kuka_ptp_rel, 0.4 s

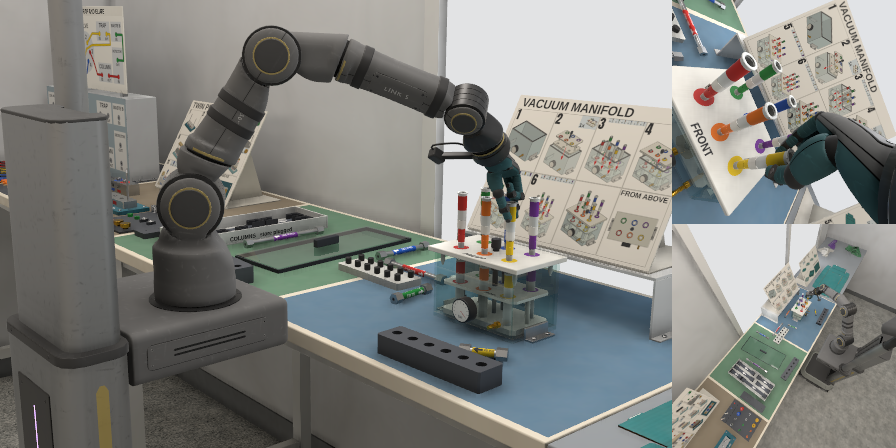R joints 33 23 -5 89 39 40 -81, 520 -265 215, 9 -22 -97, 97 26 3, 8, tips 13 24 104, 13 51 105, 6 38 53. Torso joints 583. Base. Camera -653 -1241 553, 61 76 -23, 78 -63 0

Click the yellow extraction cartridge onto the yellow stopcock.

PTP_REL {A1 -0.64, A2 -1.81, A3 -1.18, A4 -2.85, A5 -2.59, A6 4.04, A7 3.60}
GRIP(15.6)
SET_thumb({thumb_x 0.1, thumb_y -3.8, thumb_z 0.1})
SET_index({index_x 0.0, index_y 6.0, index_z 0.0})
SET_middle({middle_x 0.1, middle_y -0.5, middle_z 4.6})
